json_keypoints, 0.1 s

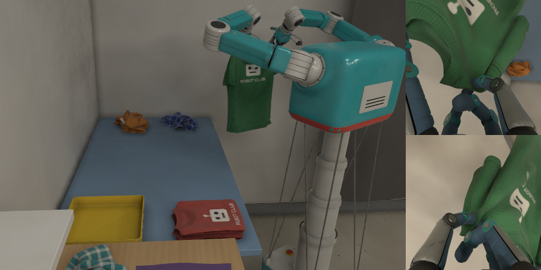R 467 -62 526, 66 -24 -71, 35 94 0, 0, tips 0 -5 121, -17 0 79, 0 9 123, -98 0 106. L 543 122 526, 65 -25 -71, -67 25 -70, 0, tips 0 6 122, 99 0 106, 0 -8 122, 17 0 79. Base. Camera -799 1286 786, 74 -55 -38, -58 -82 4
{"right": {"points": [387.3, -33.2, 611.2, 463.2, -71.9, 526.1, 470.3, -52.8, 526.2], "thumb": [0.0, -4.5, 120.8], "index": [-17.3, 0.0, 78.9], "middle": [0.0, 9.2, 123.2], "ring": [-98.0, 0.0, 106.4]}, "left": {"points": [464.8, 152.1, 611.4, 536.5, 124.4, 518.7, 550.1, 119.2, 533.1], "thumb": [0.0, 6.3, 121.7], "index": [98.5, 0.0, 105.9], "middle": [0.0, -7.6, 121.9], "ring": [17.1, 0.0, 78.9]}, "base": [0.0, 0.0, 0.000]}

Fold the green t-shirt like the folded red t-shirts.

{"right": {"points": [386.5, -32.7, 611.6, 462.6, -71.2, 526.6, 469.5, -52.5, 526.7], "thumb": [0.0, 1.7, 116.7], "index": [-17.3, 0.0, 79.5], "middle": [0.0, 2.4, 120.0], "ring": [-97.8, 0.0, 106.4]}, "left": {"points": [463.9, 152.4, 611.5, 535.9, 124.5, 519.1, 549.2, 119.4, 533.2], "thumb": [0.0, 1.6, 119.6], "index": [97.9, 0.0, 105.7], "middle": [0.0, 0.9, 117.1], "ring": [17.1, 0.0, 79.5]}, "base": [2.5, 0.8, -0.015]}
